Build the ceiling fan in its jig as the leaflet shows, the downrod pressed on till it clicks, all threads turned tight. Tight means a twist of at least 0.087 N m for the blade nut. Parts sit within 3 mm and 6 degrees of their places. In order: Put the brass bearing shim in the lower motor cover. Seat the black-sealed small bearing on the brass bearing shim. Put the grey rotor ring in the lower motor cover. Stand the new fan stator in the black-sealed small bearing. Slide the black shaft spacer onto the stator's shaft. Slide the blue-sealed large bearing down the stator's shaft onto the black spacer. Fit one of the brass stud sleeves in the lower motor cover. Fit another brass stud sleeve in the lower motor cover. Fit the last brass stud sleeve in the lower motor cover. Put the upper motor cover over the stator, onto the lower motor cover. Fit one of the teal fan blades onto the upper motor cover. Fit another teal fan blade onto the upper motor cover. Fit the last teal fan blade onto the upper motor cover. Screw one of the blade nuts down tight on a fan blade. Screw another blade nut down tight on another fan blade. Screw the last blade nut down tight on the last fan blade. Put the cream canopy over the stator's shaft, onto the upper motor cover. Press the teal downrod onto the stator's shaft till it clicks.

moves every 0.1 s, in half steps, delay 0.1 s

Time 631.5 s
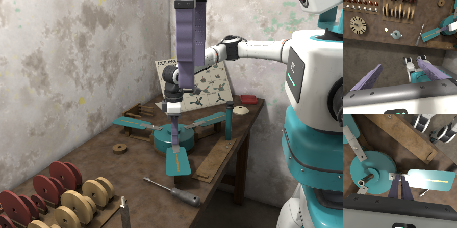C524 R501639487500600500477500403009e560559532 L510539374500600500522500597128e555496319

R504500499500614500500
R504500499500616498500
R504500499498616498500e500500500
R502500498498616500500
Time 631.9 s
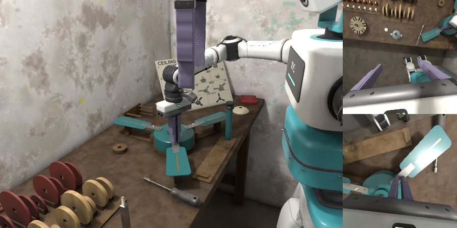C524 R501639487499600500410500456009e560560533 L510539374500600500522500598128e555496319

R502500498498614500500
R503500497498612500500
R503500497498604500500e500500500
R500500498498588500500
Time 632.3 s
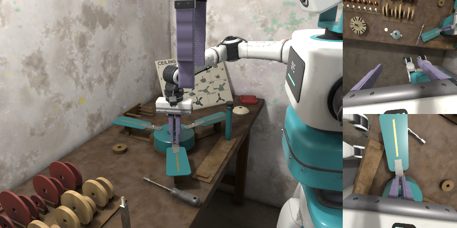C524 R501639487499600500408499539009e560560533 L510539374500600500522500597128e555496319

R500500498498552500500
hold
hold
hold
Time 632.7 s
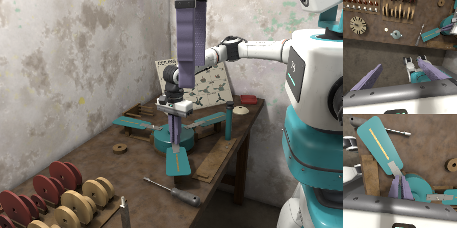C524 R501639487500600500419500559009e560560533 L510539374500600500522500597128e555496319

R500500498500500500510
R500500498500500500507
hold
hold
R500500500500474500500
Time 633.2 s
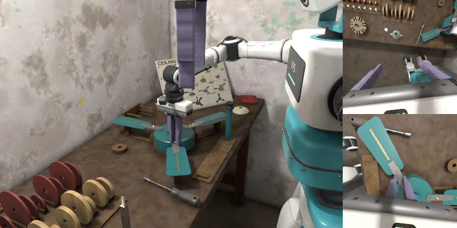C524 R501639487500600500419500559016e560560533 L510539374500600500522500598128e555496319

R500500500500426500500
R500500500500394500500
R500500502500386500500
R500500502502384500500
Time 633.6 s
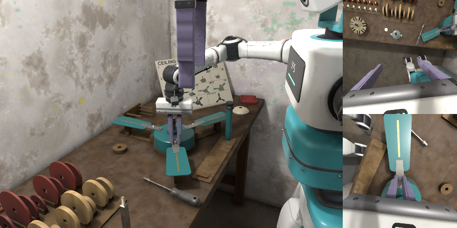C524 R501639487500600499400500492016e560560533 L510539374500600500522500598128e555496319

R500500500502384500500e498488500
R500500500500384500500
R500498500500386500500
R500500500500386500500
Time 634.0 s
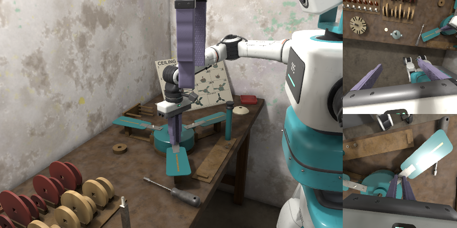C524 R501639487500600500443500418016e560559533 L510539374500600500522500598128e555496319

R500500500500384500500
R500500500500384500500
R500500500500384500500
R500500500500384500500
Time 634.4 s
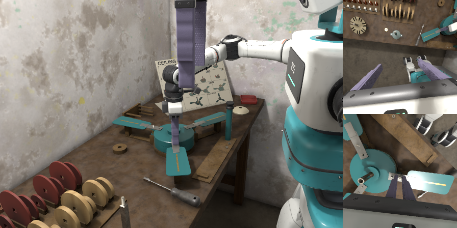C524 R501639487500600500528500404016e560559532 L510539374500600500522500597128e555496319

R500500500500384500500e500494500
R500500500500384500500
R500500500500386500500
R500502500500386500500
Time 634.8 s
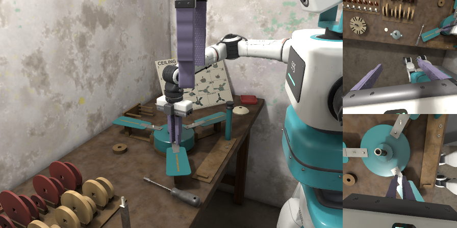C524 R501639487500600500592500461016e560559532 L510539374500600500522500597128e555496319

R500500500500384500500
R500500500500384500500
R500500500500384500500e500494500
R500500500500384500500
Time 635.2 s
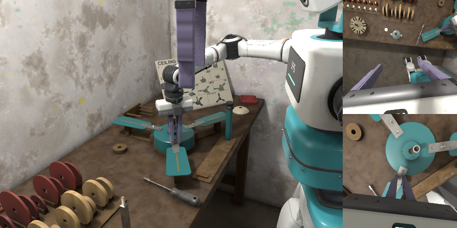C524 R501640487500600500588500548016e560558532 L510539374500600500522500597128e555496319

R500500500500384500500
R500500500500392500500
R500500500500402500500
R500500500500430500484
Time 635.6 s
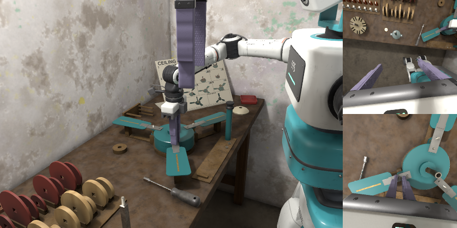C524 R501640487500600500518500598016e560558532 L510539374500600500522500598128e555496319

R500500500500468500500
hold
hold
hold
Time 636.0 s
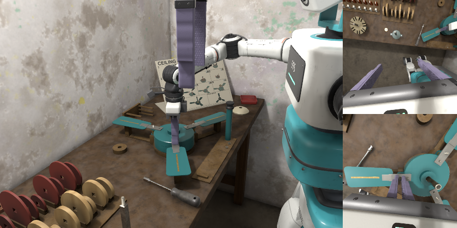C524 R501639487500600500510500599009e560558532 L510539374500600500522500598128e555496319

hold
R500500500500526500500
R500500500500574500500e498492500
R500500500500606500500
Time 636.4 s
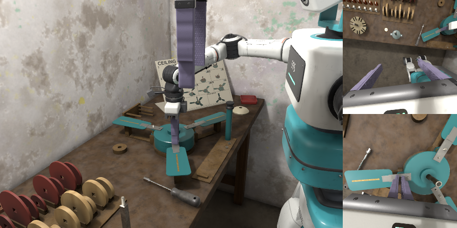C524 R501639487500600500536500593009e559557532 L510539374500600500522500598128e555496319

R500500500500614500500
R500500500500616500500
R500500500500616500500
R500500502500616500500
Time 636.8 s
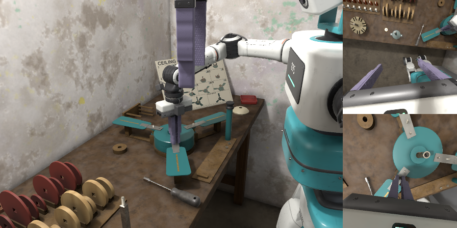C524 R501639487500600500595500531009e559558532 L510539374500600500522500597128e555497319

R502500502500616500500
R502500502500614500500
R502500500500614500500
R502500500500616500500e500496500
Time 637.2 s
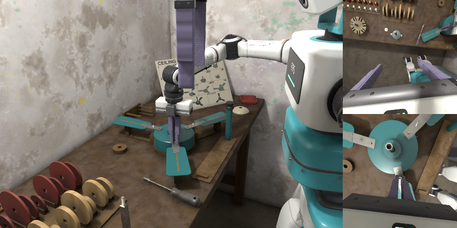C524 R501640487500600500584500446009e560559532 L510539374500600500522500598128e555497319

R502500500500616500500
R504500501500616500500
R504500501500616500500
R504500501498616500500
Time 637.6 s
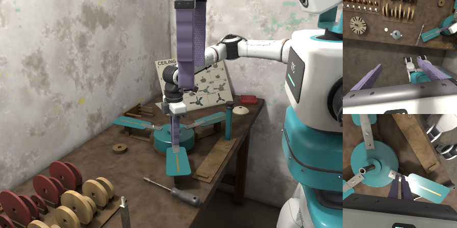C524 R501640487499600500510500401009e560559532 L510539374500600500522500597128e555496319

R504500499498616500500
R504500499498614498500e500498500
R504500499498614498500
R504500499498616498500
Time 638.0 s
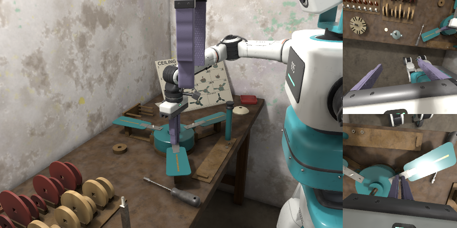C524 R501640487499600500430500429009e560559533 L510539374500600500522500597128e555496319

R502500498498616498500
R502500498498616500500
R502500498500616500500
R502500498500608500500e497500497
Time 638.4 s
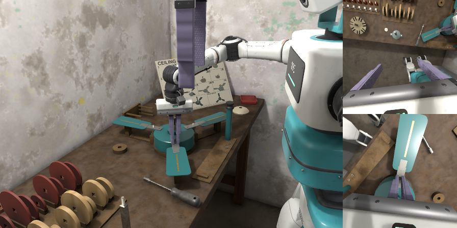C524 R501640487499600500401499511009e560561533 L510539374500600500522500597128e555496319

R500500498498598500500
R500500498498570500500
R500500498500532500500
hold
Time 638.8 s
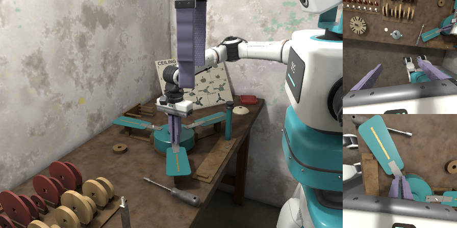C524 R501640487500600500419500559009e560561533 L510539374500600500522500597128e555496319

hold
R500500498498500500510
R500500498498500500507
hold
R500500498500498500500
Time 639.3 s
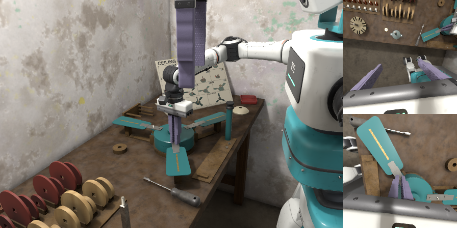C524 R501640487500600500420500559011e560561533 L510539374500600500522500597128e555496319

R500500500500490500500
R500500502500450500500
R500500502500408500500
R500500500500388500500e498490500
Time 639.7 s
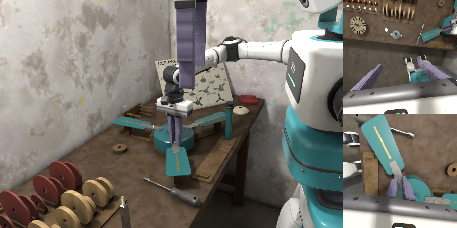C524 R501640487500600500406500535016e560561533 L510539374500600500522500597128e555496319

R500500500502384500500
R500498500502384500500
R500500500500386500500
R500500500500386500500
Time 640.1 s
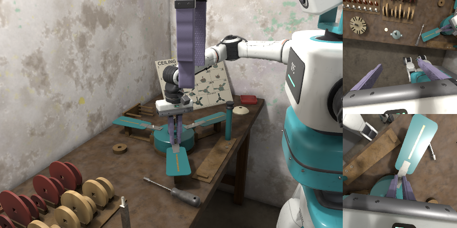C524 R501640487500600500413500450016e560560532 L510539374500600500522500598128e555497319

R500500500500384500500
R500500500500384500500
R500500500500384500500e500494500
R500500500500384500500
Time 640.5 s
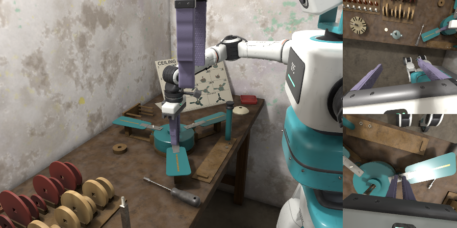C524 R501640487500600500484500401016e560559532 L510539374500600500522500597128e555496319

R500500500500384500500
R500502500500384500500
R500500500500386500500
R500500500500386500500
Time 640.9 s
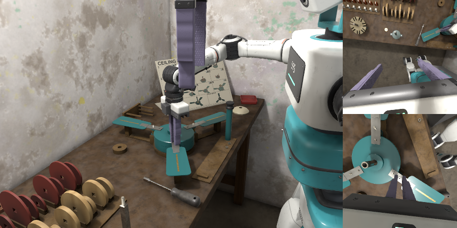C524 R501640487500600500567500426016e560559532 L510539374500600500522500597128e555496319

R500500500500384500500e498490500
R500500500500384500500
R500498500500384500500
R500498500500384500500
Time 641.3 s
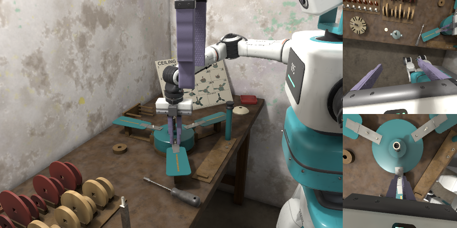C524 R501640487500600500600500505016e560558532 L510539374500600500522500598128e555497319

R500500500500386500500
R500500500500386500500
R500500500500386500500
R500500500500396500500e497492497
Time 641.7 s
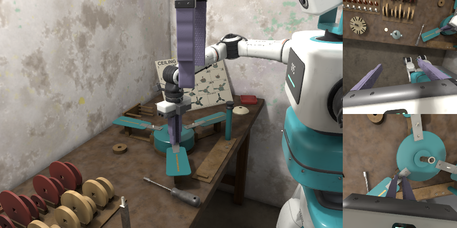C524 R501639487500600500559500581016e560558533 L510539374500600500522500597128e555497319

R500500500502412500484
R500500500502448500500
hold
hold
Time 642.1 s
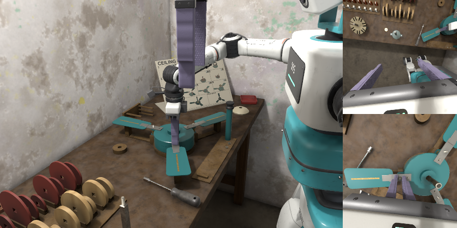C524 R501640487500600500511500599009e559557532 L510539374500600500522500597128e555497319

R500500500498508500500
R500500500498550500500
R500500500500594500500
R500500500500612500500
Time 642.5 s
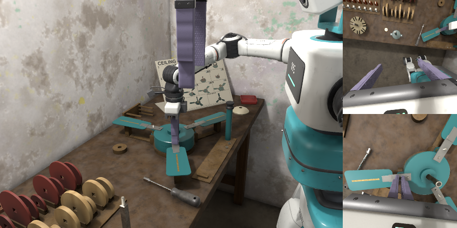C524 R501640487500600500537500593009e559558532 L510539374500600500522500598128e555497319

R500502500500614500500
R500502500500614500500
R500502500500616500500
R500502502500616500500e500496500
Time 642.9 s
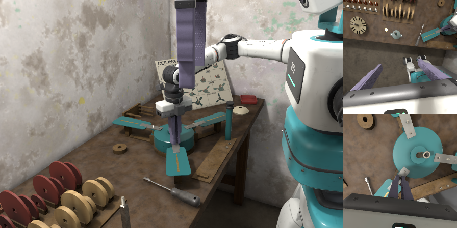C524 R501640487500600500598500520009e559559532 L510539374500600500522500598128e555497319

R502502502500616500500
R502502502500616500500
R502502500500616500500
R502502500500614500500
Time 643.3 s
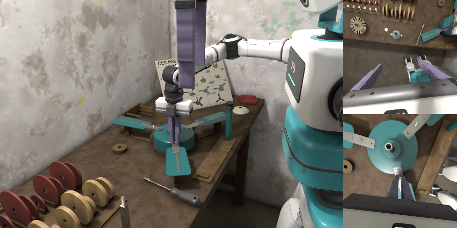C524 R501640487500600500584500445009e559559532 L510539374500600500522500597128e555496319

R502502500500614500500
R504502501500616500500e503500503
R504502501498616500500
R504502501498616500500
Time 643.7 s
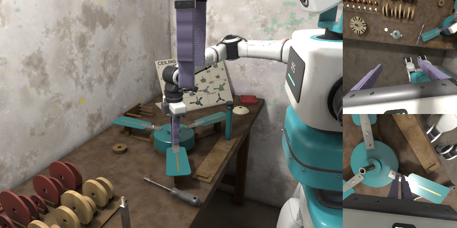C524 R501640487499600500511500401009e560559533 L510539374500600500522500597128e555496319

R504502499500616498500
R502502498500616498500e500498500
R502502498498614500500
R502502498498614500500
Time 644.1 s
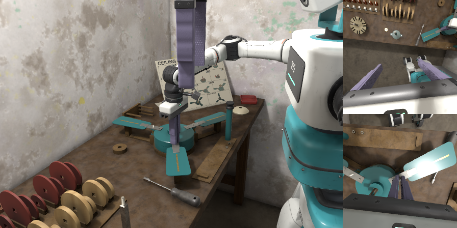C524 R501640487499600500429500429009e560559533 L510539374500600500522500598128e555496319

R502502498498616500500
R502502498498616500500
R502502498498614500500e500502500
R502502498498604500500
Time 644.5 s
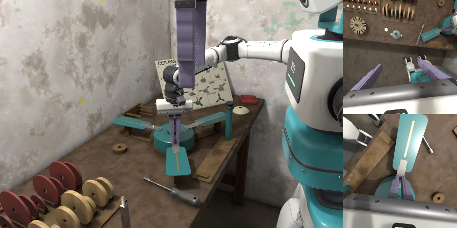C524 R501640487499600500401499510009e560560533 L510539374500600500522500597128e555496319

R500502498498586500500
R500502498498550498500
R500502498500516498500
R500502498500502500500
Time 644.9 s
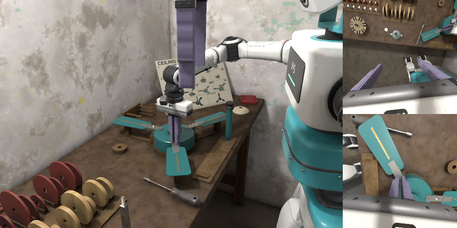C524 R501640487500600500419500558009e560561532 L510539374500600500522500597128e555496319

hold
R500500500500500500500
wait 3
R500500500500500500510
R500500500500500500507
hold
